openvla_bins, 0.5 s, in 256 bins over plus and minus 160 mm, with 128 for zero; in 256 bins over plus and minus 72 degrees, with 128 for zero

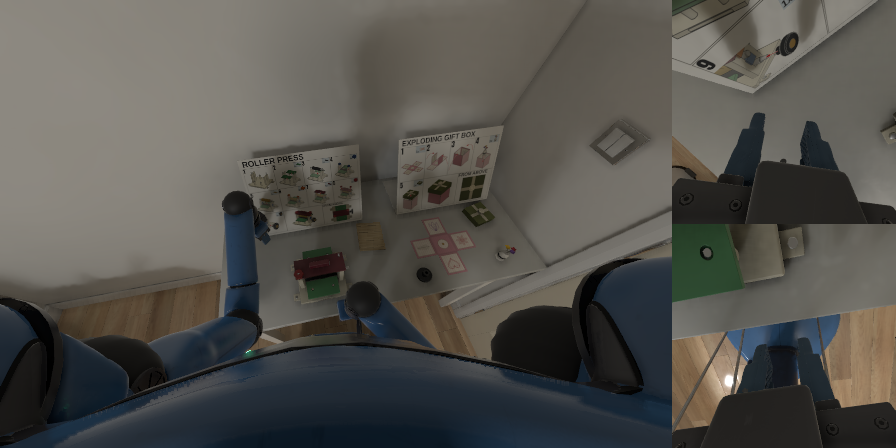R 47 273 689, -6 48 87, 98 -15 15, 28. L -270 47 813, -1 45 89, 81 52 -25, 37. Base. Camera 787, 0 -53 -85

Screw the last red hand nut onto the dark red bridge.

128 128 128 128 128 128 75 77 126 140 130 134 124 115 128 128 128
